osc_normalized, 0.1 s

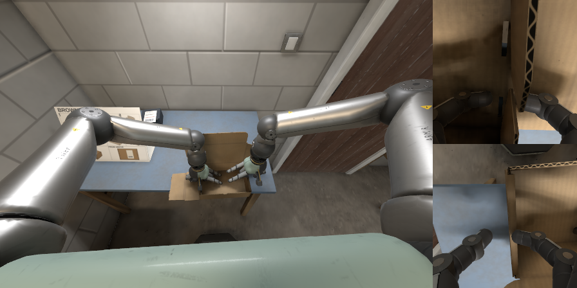R 415 -179 84, 1 0 -100, -1 100 0, 22, tips 0 -24 145, 23 100 132, 0 16 140, -23 101 131. L 439 62 2, 0 2 -100, 0 100 2, 25, tips 0 23 128, 23 -104 128, 0 -21 129, -23 -103 129. Base. Head -3 52. Camera 122 -3 708, 62 -3 -79, -5 -100 0

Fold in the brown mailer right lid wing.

[0.000, 0.000, 0.000, 0.000, 0.000, 0.000, 0.08, 0.000, 0.000, 0.000, 0.000, 0.000, 0.000, 0.000, 0.000, 0.000, 0.000, 0.000, 0.000, 0.000, 0.000, 0.000, 0.000, 0.000, 0.000, 0.81, 0.000, -0.018, -0.007, 0.000, 0.013, 0.013, 0.000, 0.032, -0.013, 0.000, 0.019, 0.012, 0.000, 0.000, 0.000, 0.000, 0.000]
